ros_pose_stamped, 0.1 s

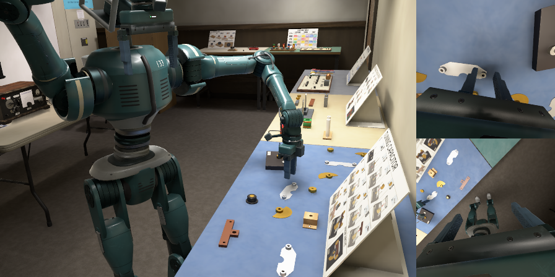R 394 -138 510, 0 0 -100, 0 -100 0, 110. L 373 418 45, 0 -1 -100, -22 97 -1, 35. Base. Camera 1123 -587 631, -72 60 -34, 65 76 -4
right_pose: {position: {x: 0.3939, y: -0.1376, z: 0.5095}, orientation: {x: -1.000, y: 0.000, z: 0.000, w: 0.000}}
right_gripper: {position: 0.1100}
left_pose: {position: {x: 0.3730, y: 0.4179, z: 0.0448}, orientation: {x: 0.112, y: -0.994, z: 0.007, w: 0.001}}
left_gripper: {position: 0.0354}
base: {forward: 0.0000, left: 0.0000, turn_left: 0.000}

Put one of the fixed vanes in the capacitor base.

right_pose: {position: {x: 0.3934, y: -0.1375, z: 0.5097}, orientation: {x: -1.000, y: 0.000, z: 0.000, w: 0.000}}
left_pose: {position: {x: 0.3844, y: 0.4094, z: 0.0400}, orientation: {x: 0.154, y: -0.988, z: 0.007, w: -0.004}}
base: {forward: -0.0001, left: 0.0001, turn_left: 0.000}
